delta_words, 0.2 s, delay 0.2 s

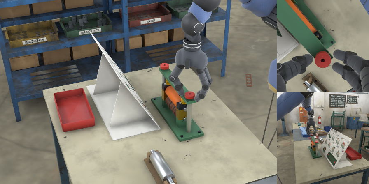R 159 843 1314, 0 100 0, 92 0 -40, 42, tips 0 -33 177, 15 31 178, -15 32 178. Base. Camera 1034, -2 54 84, 100 3 0

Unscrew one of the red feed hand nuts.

R left 1 cw 45 close 1t500500500i500500500m500500500 B500500500
